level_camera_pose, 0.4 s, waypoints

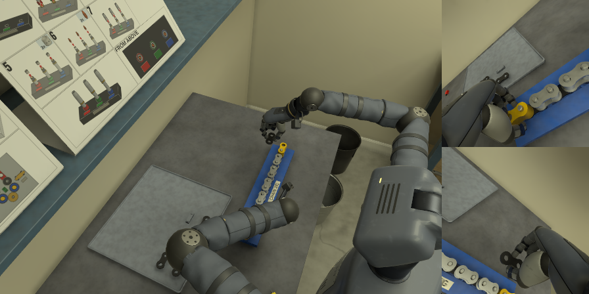R 183 891 870, 0 100 0, -92 0 39, 7, tips 15 31 124, 15 62 125, 6 45 62, -10 43 56, -22 42 51. L 94 1016 577, 1 100 0, 92 -1 -39, 17, tips 16 -24 124, 16 -70 125, 7 -43 68, -10 -40 60, -22 -40 54. Base. Camera 1056, 1 74 68, 100 -1 0
R546723468500600500408500539007t500500500i500500500m500500500r500500500l500500500 L524754394501600500592499461017t500500500i500500500m500500500r500500500l500500500 B500500500

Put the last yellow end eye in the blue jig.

R548726469500600500408500539000t501508498i501491498r500499500 L523749394501600500592499461019t499501500m499500505r500500505l500501505
